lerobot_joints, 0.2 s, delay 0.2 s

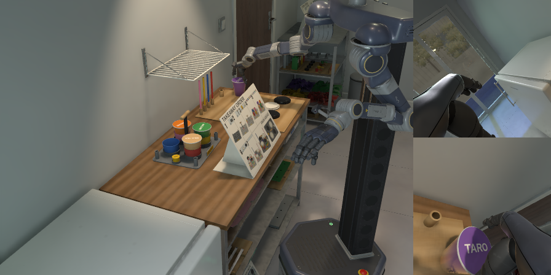R joints 90 62 -83 34 31 -31 40, 286 -834 121, -7 -20 -98, 34 -92 17, 96, tips 12 -17 121, 21 108 123, 4 111 125, -10 43 56, -22 42 51. L joints -8 -32 36 136 3 -43 17, 359 388 287, 43 25 -87, -75 -43 -50, 96, tips 15 12 123, 21 -106 124, 4 -106 125, -13 -107 122, -28 -104 102. Torso joints 725. Base. Camera 828 1459 1009, -12 -87 -48, -99 16 -5
{"right_j1.pos": 89.6, "right_j2.pos": 61.6, "right_j3.pos": -83.3, "right_j4.pos": 34.3, "right_j5.pos": 30.9, "right_j6.pos": -31.4, "right_j7.pos": 39.9, "right_grip.pos": 100, "right_thumb_x.pos": 12.0, "right_thumb_y.pos": -17.2, "right_thumb_z.pos": 120.9, "right_index_x.pos": 21.3, "right_index_y.pos": 107.6, "right_index_z.pos": 123.5, "right_middle_x.pos": 4.1, "right_middle_y.pos": 111.0, "right_middle_z.pos": 124.9, "right_ring_x.pos": -10.2, "right_ring_y.pos": 42.6, "right_ring_z.pos": 56.2, "right_little_x.pos": -21.8, "right_little_y.pos": 41.6, "right_little_z.pos": 51.3, "left_j1.pos": -8.3, "left_j2.pos": -31.7, "left_j3.pos": 36.5, "left_j4.pos": 135.5, "left_j5.pos": 2.7, "left_j6.pos": -42.7, "left_j7.pos": 17.0, "left_grip.pos": 100, "left_thumb_x.pos": 15.0, "left_thumb_y.pos": 12.0, "left_thumb_z.pos": 123.1, "left_index_x.pos": 21.1, "left_index_y.pos": -105.7, "left_index_z.pos": 124.2, "left_middle_x.pos": 4.0, "left_middle_y.pos": -106.2, "left_middle_z.pos": 125.3, "left_ring_x.pos": -12.5, "left_ring_y.pos": -106.9, "left_ring_z.pos": 121.5, "left_little_x.pos": -28.1, "left_little_y.pos": -104.4, "left_little_z.pos": 102.2, "t1.pos": 724.6, "forward.pos": 0.0, "left.pos": 0.0, "turn_left.pos": 0.0}

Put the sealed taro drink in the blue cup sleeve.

{"right_j1.pos": 84.9, "right_j2.pos": 59.8, "right_j3.pos": -82.0, "right_j4.pos": 24.9, "right_j5.pos": 32.1, "right_j6.pos": -25.3, "right_j7.pos": 38.1, "right_grip.pos": 100, "right_thumb_x.pos": 11.9, "right_thumb_y.pos": -17.3, "right_thumb_z.pos": 121.2, "right_index_x.pos": 21.4, "right_index_y.pos": 110.5, "right_index_z.pos": 122.1, "right_middle_x.pos": 4.1, "right_middle_y.pos": 111.0, "right_middle_z.pos": 124.9, "right_ring_x.pos": -10.6, "right_ring_y.pos": 42.2, "right_ring_z.pos": 55.9, "right_little_x.pos": -21.2, "right_little_y.pos": 41.1, "right_little_z.pos": 52.0, "left_j1.pos": -8.2, "left_j2.pos": -31.8, "left_j3.pos": 36.5, "left_j4.pos": 135.5, "left_j5.pos": 2.7, "left_j6.pos": -42.7, "left_j7.pos": 17.0, "left_grip.pos": 100, "left_thumb_x.pos": 15.0, "left_thumb_y.pos": 12.0, "left_thumb_z.pos": 123.1, "left_index_x.pos": 21.1, "left_index_y.pos": -105.6, "left_index_z.pos": 124.2, "left_middle_x.pos": 4.0, "left_middle_y.pos": -106.2, "left_middle_z.pos": 125.3, "left_ring_x.pos": -12.6, "left_ring_y.pos": -106.9, "left_ring_z.pos": 121.5, "left_little_x.pos": -28.2, "left_little_y.pos": -104.4, "left_little_z.pos": 102.2, "t1.pos": 724.6, "forward.pos": 0.0, "left.pos": 0.0, "turn_left.pos": 0.0}
